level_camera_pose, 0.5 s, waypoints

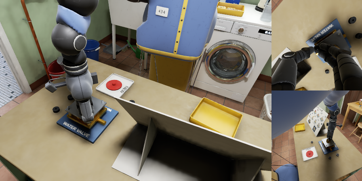R -146 457 398, 0 100 1, -36 -1 93, 13, tips 0 -19 176, 15 18 177, -15 16 177. Camera 552, 2 66 75, 100 -3 0
R464614350500600501464499593013t500500500i500500500m500500500

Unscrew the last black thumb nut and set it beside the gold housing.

R464615350500600500402500518000t500511496i500492498m500494498
